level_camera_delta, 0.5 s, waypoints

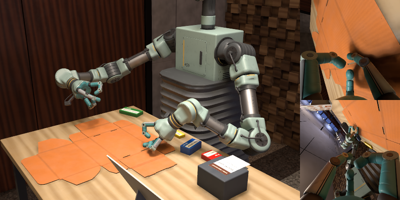R -232 510 1429, 75 23 -62, 53 37 77, 9, tips 0 0 146, 17 9 108, -16 10 109. L -23 642 1255, -71 68 19, 65 52 55, 10, tips 0 -1 146, 16 -10 108, -17 -10 109. Base. Camera 657, 0 34 94, 100 1 0

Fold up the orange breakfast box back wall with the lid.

R456487470510529460501t500501500i500500500m500499500 L501509501500500498515t500525509i500500500m500500500
